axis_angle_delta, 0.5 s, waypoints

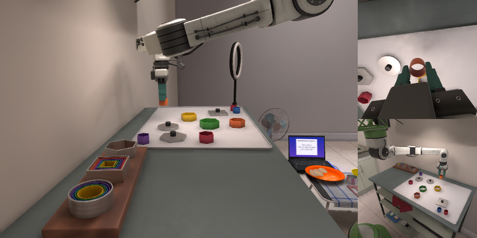R 838 -204 114, 0 0 -100, 27 -96 0, 38. Base. Camera 446 818 289, 29 -92 -25, -96 -29 -3

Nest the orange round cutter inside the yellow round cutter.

position: -3.1 19.9 0.0; rotation: 0.41 0.91 -0.01 0.4; gripper: 3.2
base: 0.0 0.0 0.0
